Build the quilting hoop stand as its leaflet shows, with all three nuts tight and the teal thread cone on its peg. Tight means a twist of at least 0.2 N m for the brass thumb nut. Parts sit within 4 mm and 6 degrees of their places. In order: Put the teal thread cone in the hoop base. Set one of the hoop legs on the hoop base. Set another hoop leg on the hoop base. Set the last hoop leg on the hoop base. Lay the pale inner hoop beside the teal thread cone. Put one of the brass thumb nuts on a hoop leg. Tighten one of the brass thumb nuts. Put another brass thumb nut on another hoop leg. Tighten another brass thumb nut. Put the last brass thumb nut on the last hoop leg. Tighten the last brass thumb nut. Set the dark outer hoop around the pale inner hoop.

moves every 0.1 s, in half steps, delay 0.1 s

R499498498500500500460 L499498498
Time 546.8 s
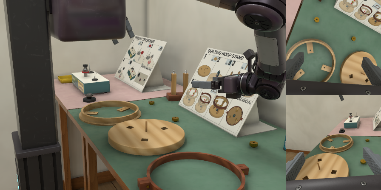C516 R551563510428512569569506572110e557500410 L484540601543590498560470426110e385454578

R503498497498504501460
R511498497494510500460
R522500496490516501500 L497498497
R532504495486522502461
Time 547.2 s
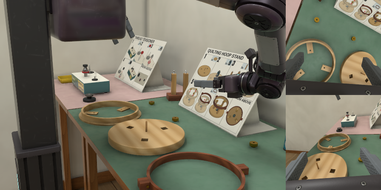C516 R555563510435516574576511564078e556500407 L484540601543590498560470426110e385454578

R538510493482526503500
R542512494480530502500
R542514494480530502500
R542516494482530501500
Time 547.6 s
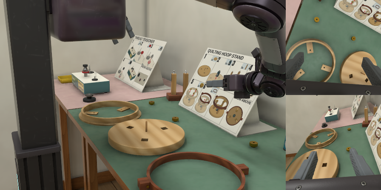C516 R564566509452527583588520544060e553500400 L484539600543590498560470426110e385454578

R541518492482530501500
R541518492480530504500
R541516492480530504500
R541518490480530502500
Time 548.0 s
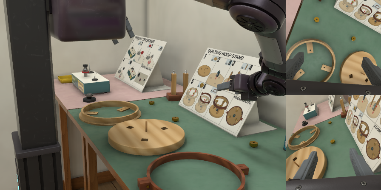C516 R573570508468537587594527522060e550499396 L484540600543590498560470426110e385454578

R541518490480530502500
R541518490480530502500
R541520490480530502500
R539520490480530502500
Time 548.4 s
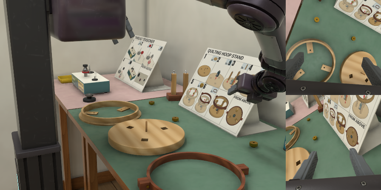C516 R583575506490553585595530492060e549499394 L484540600543590498560470426110e385454578

R539518490482530501500
R541518490482530501500
R540520488480530502500
R538520488480530502500
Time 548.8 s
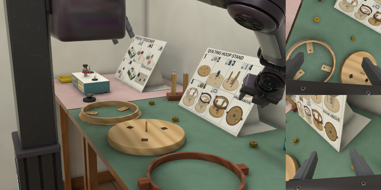C516 R591579504506563577591529470060e549499394 L484540600543590498560470426110e385454578

R538520488480530502500
R538520486480530502500
R538520486480530502500
R536520487480530502500
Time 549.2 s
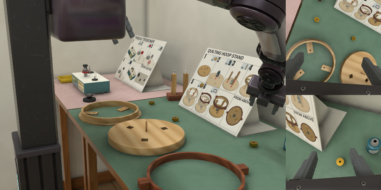C516 R600584501521574564580524446060e552499398 L484540600543590498560470426110e385454578

R538522486480530502500
R536522487480530504500
R534522488480530504500
R535522485480530502500
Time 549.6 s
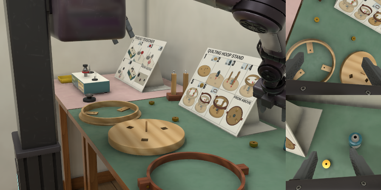C516 R610590498533584543563515423060e555501405 L484540600543590498560470426110e385454578

R531522486480528502500
R528522487482528501500
R522520491484524501500
R517518493486520502500
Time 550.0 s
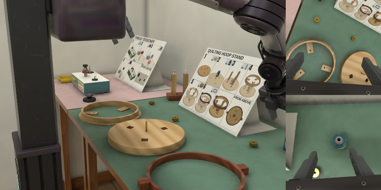C516 R616595497538589524546504411060e558503415 L484540601543590498560470426110e385454578

R513514494490516501500
R506510494494510500500
R501506496496506499500
R499502498498502501500
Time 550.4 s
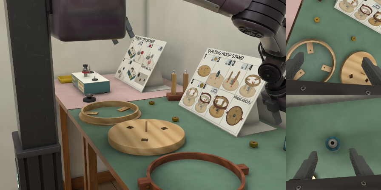C516 R617597496539590517540500408060e559505421 L484540601543590498560470426110e385454578

hold
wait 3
R499498496
R496498495
hold
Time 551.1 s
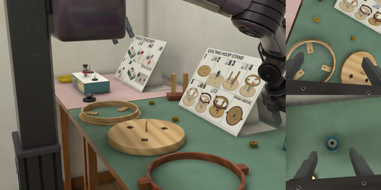C516 R617597496539591517540500408060e559505421 L484540601543590498560470426110e385454578

R499498496
hold
hold
R505512503
R512526507
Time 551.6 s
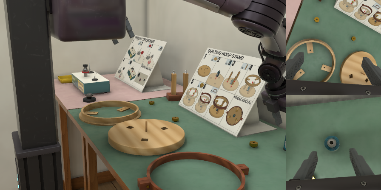C516 R618598496539591517540500408060e559505422 L484540600543590498560470426110e385454578

R515536508
R517538509
R517536507
R514532504
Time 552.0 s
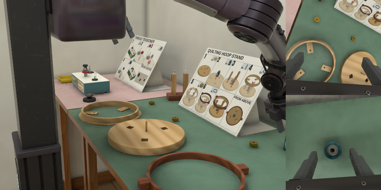C516 R622607498539591517540500408060e558509429 L484540601543590498560470426110e385454578

R509524502
R506516500500500500465
R502508501
R499504498
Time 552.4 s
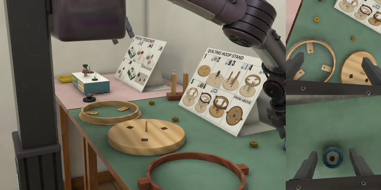C516 R624611499538591517540500408060e558511433 L484540601543590498560470426110e385454578

hold
hold
hold
hold
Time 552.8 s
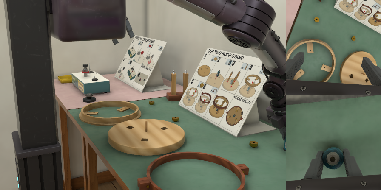C516 R624611499538591517540500408035e558511434 L484540601543590498560469426110e385454578

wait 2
R499484498
R494468500
R471452500500492500500
R442444503500486500500e508468450
R420446505502482499500
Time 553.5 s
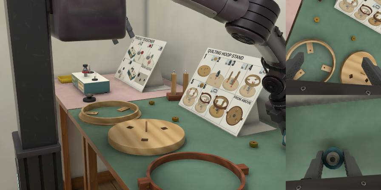C516 R619604500538591518544500410035e559506425 L484540601543590498560469426110e385454578

R404454508500480500500
R400462509500480500500
R399466512500480500500
R398468510501480502500
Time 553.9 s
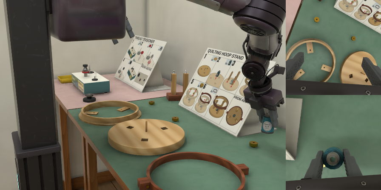C516 R599594502536590524556500417035e558502415 L484539600543590498560469426110e385454578

R398470510501480502500
R397472510500480500500
R394476509498480501500
R394476509500480500500
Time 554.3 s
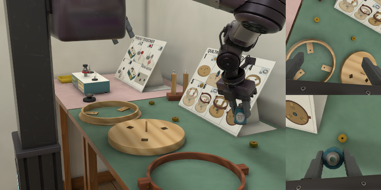C516 R576587504531590529568500427035e557502411 L484540601543590498560469426110e385454578

R397478510500480500500e503498503
R400482509501480502500e504500513
R407486509501482502500
R420494505500484500500
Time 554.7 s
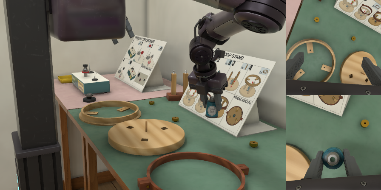C516 R554583506526590534579500438035e557502412 L484540601543590498560469426110e385455578

R437500505500488500500
R457508503500492500500
R475512499500494500500
R487510498
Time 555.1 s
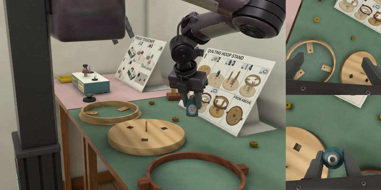C516 R541584508524590536583500445035e557505415 L484540601543590498560469426110e385455578

hold
hold
hold
B499503498
B495510492
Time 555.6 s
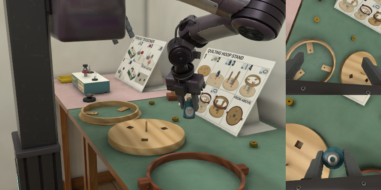C516 R540585508523591536584500446035e557505415 L484540601543590498560470426110e385455579

B490521483
R494496502 B486532474
B482541467
B479547462
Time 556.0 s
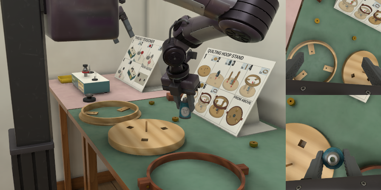C516 R532585510526590534580500439035e541505417 L482539607543590495554470422110e382454592

B478551458
B478553457
B478552458
B479549460
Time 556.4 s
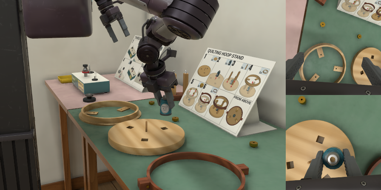C516 R517585518530591530571500430035e514505423 L480540620542590489543469415110e380455619

B481543464
B484536470
B489526479
B493516488
